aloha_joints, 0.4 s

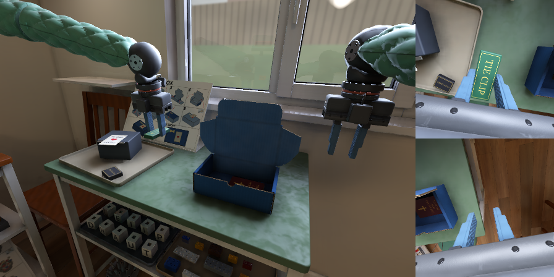R joints 108 59 -101 92 99 -94 24, 819 -453 931, 0 1 -100, 15 -99 -1, 32. L joints 119 31 -113 110 103 -74 79, 726 39 906, 13 2 -99, 10 -99 0, 34. Torso joints 466. Base. Camera 306 -401 1121, 80 48 -37, 52 -85 2
[2.072, 0.532, -1.979, 1.917, 1.795, -1.284, 1.386, 0.31, 1.883, 1.028, -1.758, 1.600, 1.731, -1.638, 0.417, 0.29, 0.466, 0.000, 0.000, 0.000]

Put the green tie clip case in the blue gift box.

[2.038, 0.348, -1.944, 1.782, 1.817, -1.283, 1.461, 0.20, 1.883, 1.028, -1.758, 1.602, 1.730, -1.638, 0.419, 0.29, 0.467, 0.000, 0.000, 0.000]
